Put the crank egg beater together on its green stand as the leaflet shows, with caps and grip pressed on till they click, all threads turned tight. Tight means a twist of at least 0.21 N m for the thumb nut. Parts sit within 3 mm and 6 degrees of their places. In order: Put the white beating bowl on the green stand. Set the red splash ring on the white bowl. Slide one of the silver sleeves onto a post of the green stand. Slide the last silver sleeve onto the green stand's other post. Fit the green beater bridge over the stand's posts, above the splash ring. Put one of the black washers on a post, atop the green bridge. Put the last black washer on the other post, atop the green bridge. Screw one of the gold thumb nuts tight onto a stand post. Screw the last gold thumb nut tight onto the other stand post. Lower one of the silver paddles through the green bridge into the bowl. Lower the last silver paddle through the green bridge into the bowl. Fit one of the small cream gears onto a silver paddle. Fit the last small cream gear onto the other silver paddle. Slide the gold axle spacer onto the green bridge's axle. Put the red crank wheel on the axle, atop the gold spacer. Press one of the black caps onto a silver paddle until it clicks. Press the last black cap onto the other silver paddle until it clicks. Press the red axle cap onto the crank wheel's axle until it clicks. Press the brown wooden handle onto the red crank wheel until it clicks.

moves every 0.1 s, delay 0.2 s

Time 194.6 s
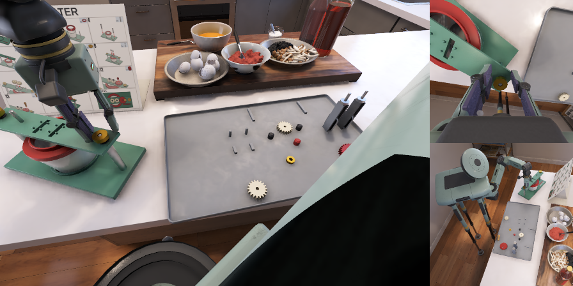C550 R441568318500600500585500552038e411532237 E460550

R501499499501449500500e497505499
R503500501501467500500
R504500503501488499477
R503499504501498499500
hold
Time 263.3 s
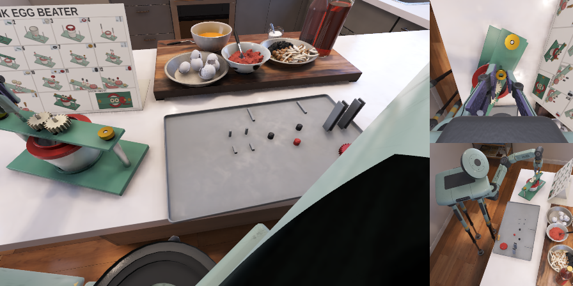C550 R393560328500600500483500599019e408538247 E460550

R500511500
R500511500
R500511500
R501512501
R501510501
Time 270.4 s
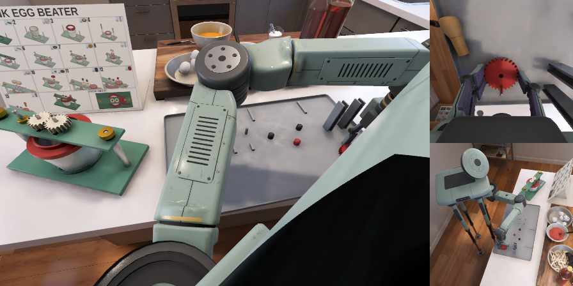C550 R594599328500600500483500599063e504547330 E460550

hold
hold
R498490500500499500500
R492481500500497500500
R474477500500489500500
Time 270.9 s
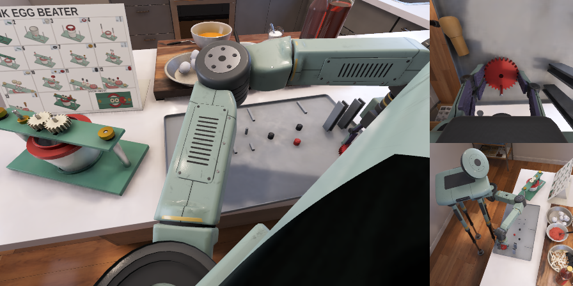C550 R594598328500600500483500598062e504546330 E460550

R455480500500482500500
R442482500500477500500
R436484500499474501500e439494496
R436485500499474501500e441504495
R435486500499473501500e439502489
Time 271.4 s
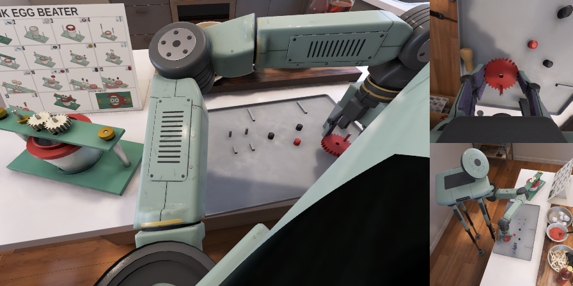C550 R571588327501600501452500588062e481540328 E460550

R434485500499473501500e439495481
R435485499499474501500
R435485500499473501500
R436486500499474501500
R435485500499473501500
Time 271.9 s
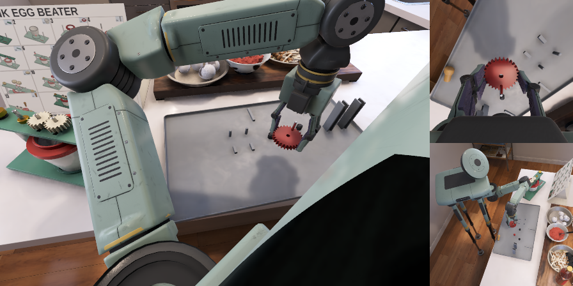C550 R538580327501600500417501556062e449538317 E460550

R436485500499474501500e451500459
R435485500499473501500e454502456
R435485500500474501500e459497449
R436485500500474501500e464494446
R436485500499474501500
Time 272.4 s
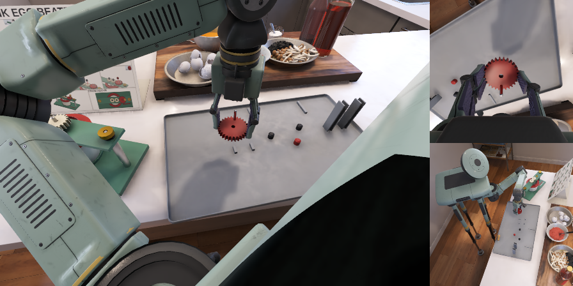C550 R504572326501600500401501511062e424537293 E460550

R436485500499474501500
R435485501500473501500
R434485500500473501500
R434486500500473501500
R434488500500473501500e490504463
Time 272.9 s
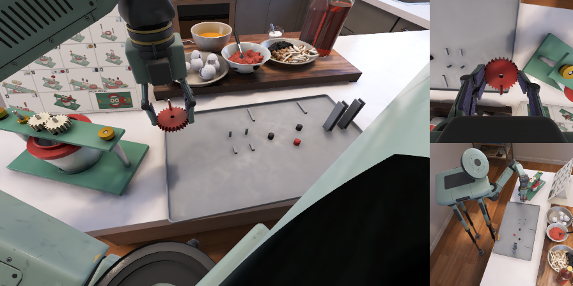C550 R471565326501600500406501465062e411538267 E460550

R435490500500474501500e495498464
R435491501500474500500e499493466
R434491500500473500500e501494472
R433492500500473501500e501497479
R434494500500473501500e501497485
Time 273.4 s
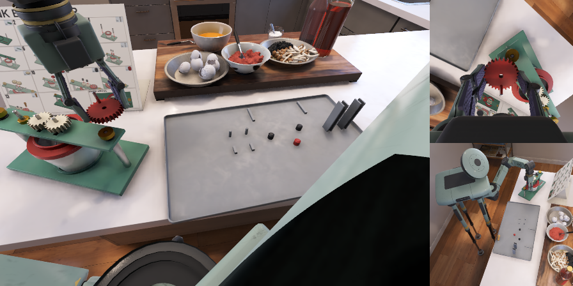C550 R436559326501600500434501425062e408537249 E460550

R435495500500473501500e501497490
R439497500500475501500
R454499500500482502500
R469499500500488502500
R485499500500494501500
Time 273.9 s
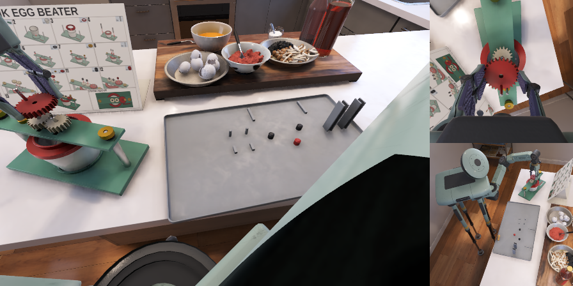C550 R406557325501600500471500404062e409536244 E460550

hold
hold
hold
R493501502
R487502504
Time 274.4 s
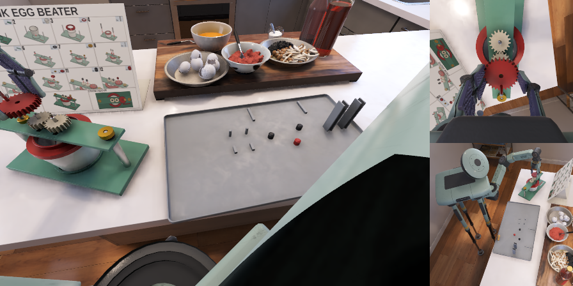C550 R402557325500600500476500403062e409535244 E460550

R483503505
R483504505
R485505504
R488507503
R493507502
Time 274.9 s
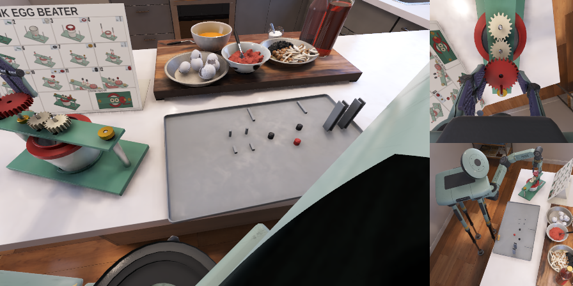C550 R394559327501600500476500403062e408537247 E460550

R497506501
R500507500
R500508500
R500511500
R500510500
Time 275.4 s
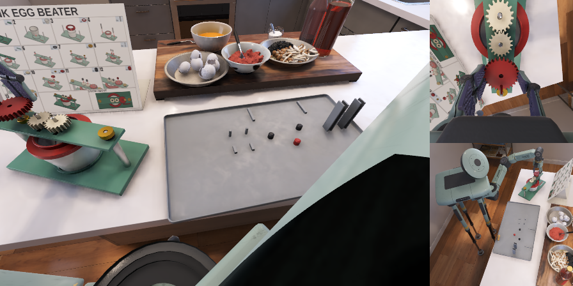C550 R392562327500600500476500403062e407539247 E460550

R500510500
R500509501
R500506501
hold
hold
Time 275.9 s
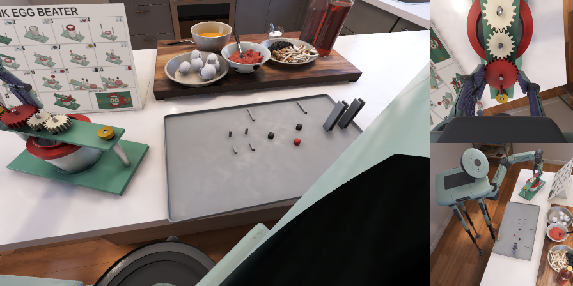C550 R392567327500600500476500403062e407541246 E460550

R500501500500500500512
hold
hold
hold
hold
hold
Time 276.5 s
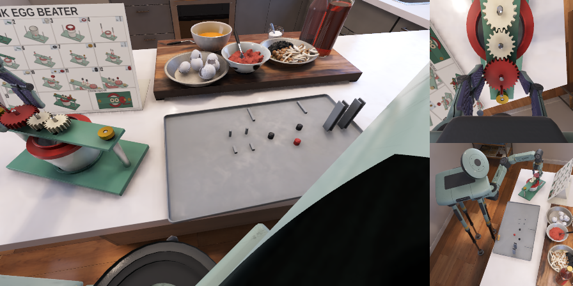C550 R392567327500600500476500403075e407541245 E460550

R500494500
R500485500
R506475501
R517468502
R531474503500502500460
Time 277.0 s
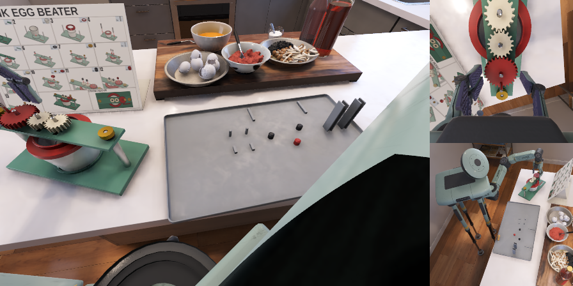C550 R393561327500600500476500403075e408538247 E460550

R545490505500503500460
R553505506500503500460
R556509506500503500462
R557508505500503499500
R556508505500503499500e502498510
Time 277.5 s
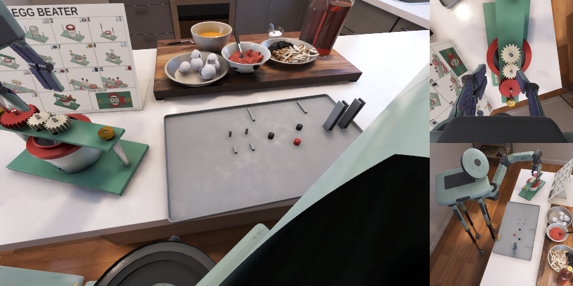C550 R416557330499600500472500404051e411533248 E460550

R557509506500503499500
R557510506500503499500
R557510506500503499500
R556511505500503499500e505496522
R556513506500504499500e502506531
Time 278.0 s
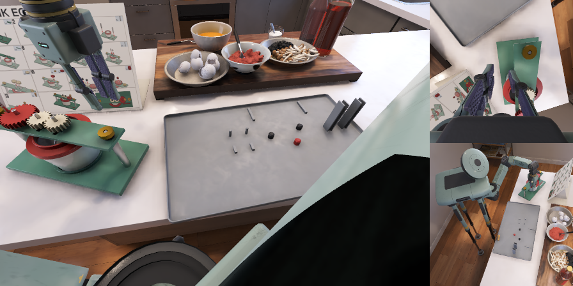C550 R446561333500600500467500406030e413530255 E460550

R556515506500504499500e503507535
R554516506500503499500e507503534
R554516505500503499500e509507539
R555516505500503499500e512507541
R554517506500503499500e515510544
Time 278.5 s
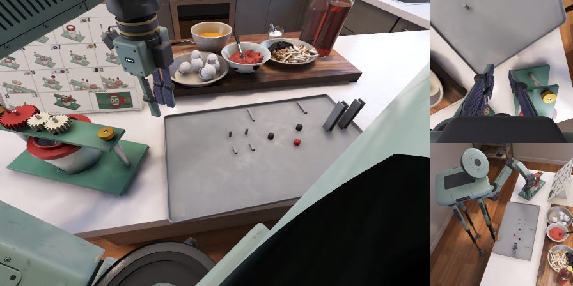C550 R475569337500600500461500408030e416532273 E460550

R555516506501503500500e519509545
R555517505501503500500e523508544
R554516505500503499500e527512546
R555516505500503499500e530511544
R555516506500503499500e535503538
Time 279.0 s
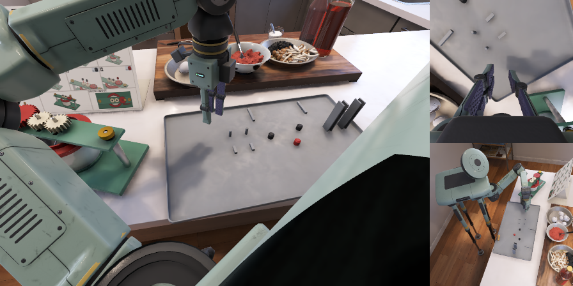C550 R503578340499600500456499410030e427536296 E460550

R554516506501503499500e537497531
R554515506501503499500e539508535
R551515505501503500500e540516536
R544514505500503500500e536513528
R533510503
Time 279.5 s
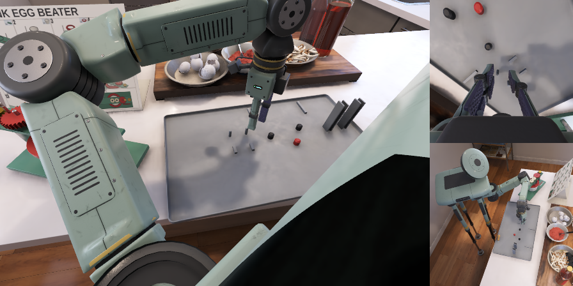C550 R532586343499600500451499413030e447540316 E460550

R519505502
R508502502501500499500
R501500501
hold
hold
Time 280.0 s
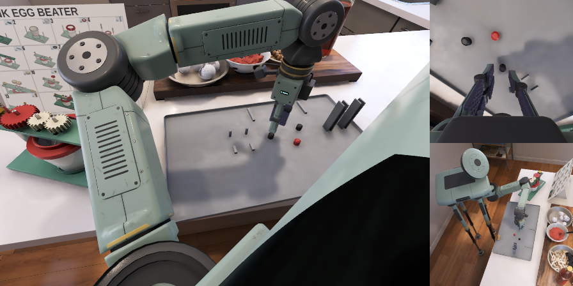C550 R542589344500600500450500414030e456541321 E460550

hold
R499510499
R498519499
R499523499
R499520499
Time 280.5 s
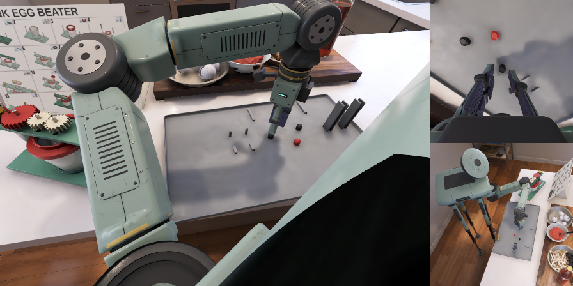C550 R541593344500600500450500413030e454542321 E460550

R500514500
R500506500
hold
hold
R500500500500500500470
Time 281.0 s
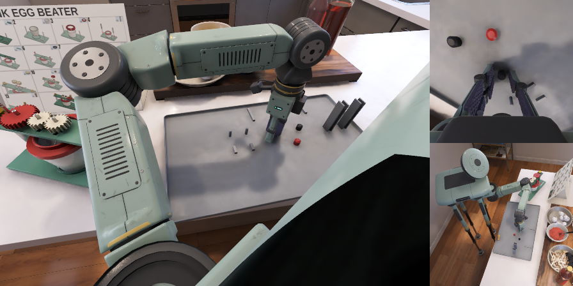C550 R541599343500600500450500414030e454545322 E460550

hold
hold
hold
hold
hold
hold
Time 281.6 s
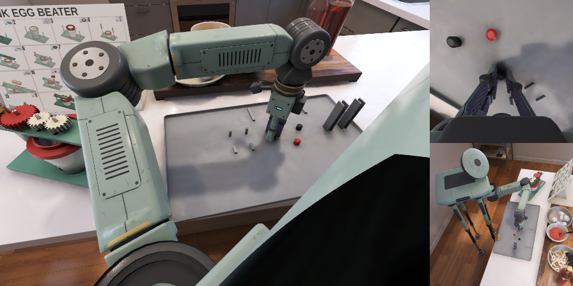C550 R541599343500600500450500414015e454545322 E460550

hold
hold
hold
R497490500
R492480499
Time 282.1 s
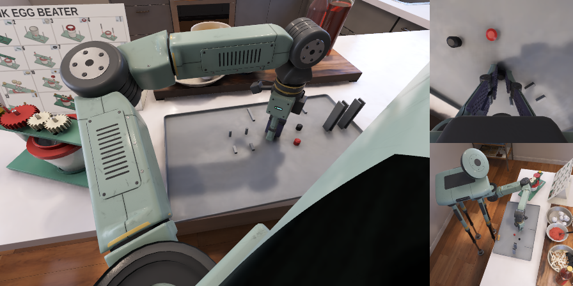C550 R541599343500600500450500414015e454545322 E460550

R476476496e480495488
R459478494
R448480493
R445482493
R445483493e460504469
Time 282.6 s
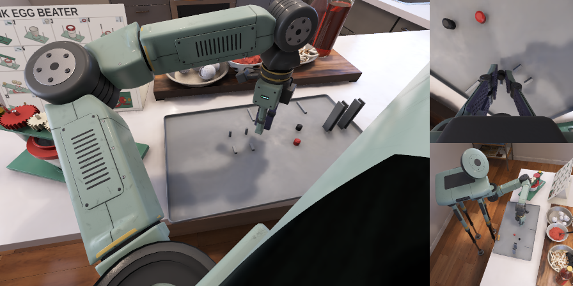C550 R526588341501600501450501413015e441542313 E460550

R444483492e461507467
R444483492e464508466
R444483492e467504463
R444483492e471493455
R445483492e474493455
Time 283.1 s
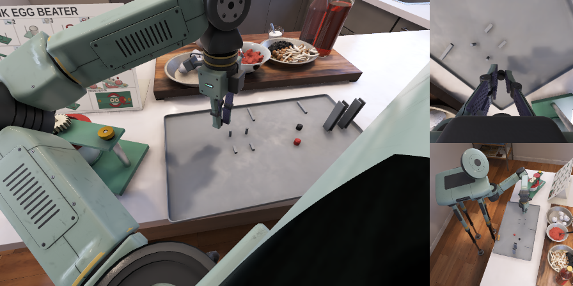C550 R497579337501600501450501413015e421545295 E460550

R446483493e479492454
R445484493e483492455
R444483493e485495457
R444483492e490492457
R444484493e493491459
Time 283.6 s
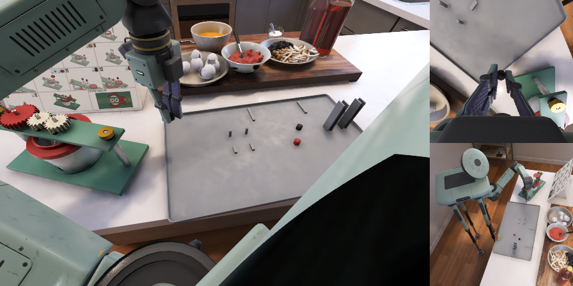C550 R468570333501600500450501414014e410542271 E460550

R445484492e497488460
R444485492e498492466
R444486492e498498473
R445487493e501493475
R444487493e502492478
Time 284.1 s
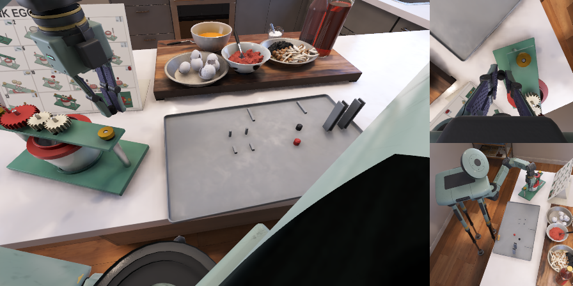C550 R439562328501600500450501414014e408538252 E460550

R445489493e501497485
R447492493
R458495495
R472497496e501498496
R486499499e501497497
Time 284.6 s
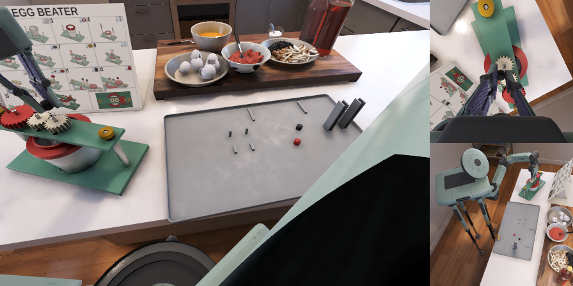C550 R412556324501600500450501414014e408537244 E460550

R495500500e501498499
hold
hold
R497504502499500500500
R494509504
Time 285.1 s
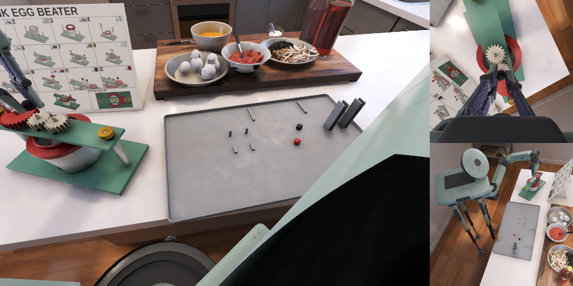C550 R408556323500600500450500414014e409536243 E460550

R495511503499500500500
R498509501
R500509500
R500509500e501498495
R500509500e503494494
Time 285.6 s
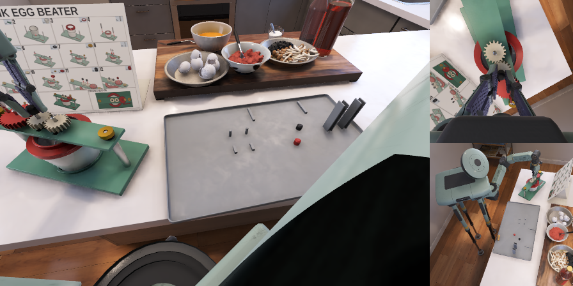C550 R406561324500600499450499414014e408538244 E460550

R500508500e503494494
R500507500e501498496
R500509500
hold
hold
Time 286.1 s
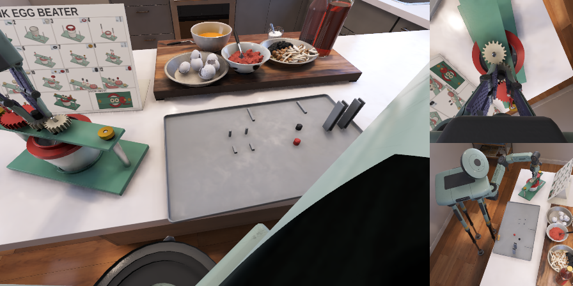C550 R406563324499600499450499413014e409536242 E460550

R500504501
R500501501
R500498501
R500496501
R500496500
hold
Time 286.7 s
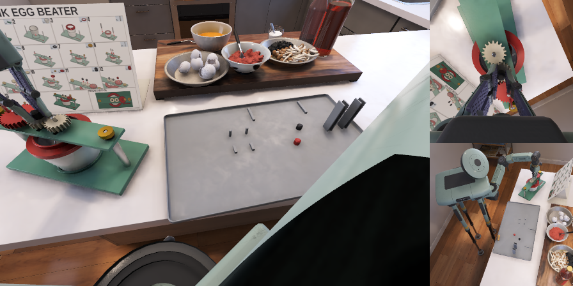C550 R406563324500600499450499414014e409536242 E460550

hold
hold
R500502500
R499504500
hold
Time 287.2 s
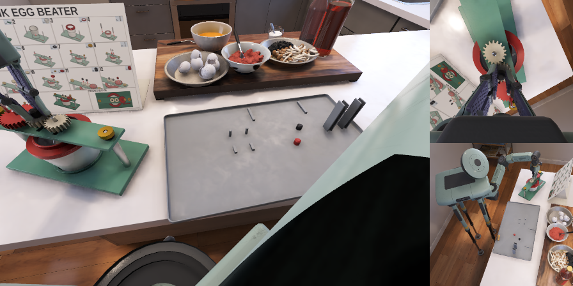C550 R406562324500600499450499414014e409536242 E460550

R500501500500500500512
hold
hold
hold
R499499500
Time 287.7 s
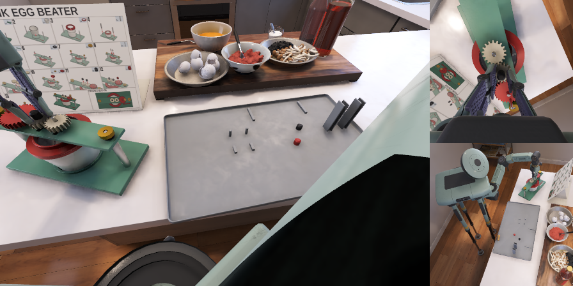C550 R406563324500600499450499414027e409536242 E460550

R500490500
R502480501
R512473502
R525474504500500500503
R540486507
